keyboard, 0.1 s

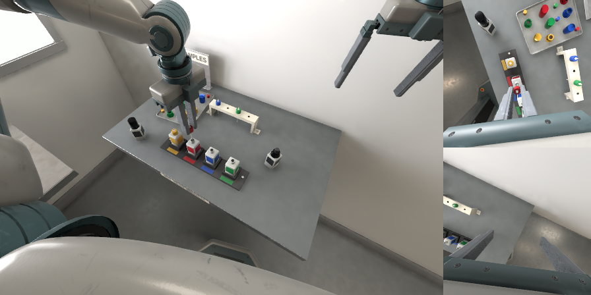R 364 268 380, 0 100 0, 97 0 -25, 128. L -96 393 356, 0 100 0, 62 0 78, 19. Base. Camera 537, 0 81 58, 100 0 0

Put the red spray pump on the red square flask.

L> f9 q4 x19
